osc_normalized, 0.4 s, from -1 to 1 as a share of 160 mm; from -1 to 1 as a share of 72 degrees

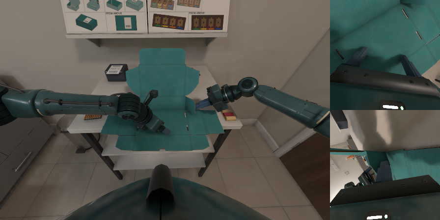R 522 -159 50, 17 78 -60, -13 -59 -80, 0. L 444 16 18, 36 -38 -85, -73 -69 -1, 96. Base. Head -1 44. Camera 110 -2 431, 72 -2 -70, -2 -100 0

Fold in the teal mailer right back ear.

[-0.019, 0.391, 0.031, -0.008, 0.002, -0.196, 1.00, 0.000, 0.000, 0.000, 0.000, 0.000, 0.000, -0.75, 0.000, 0.000, 0.000, 0.000, 0.000]
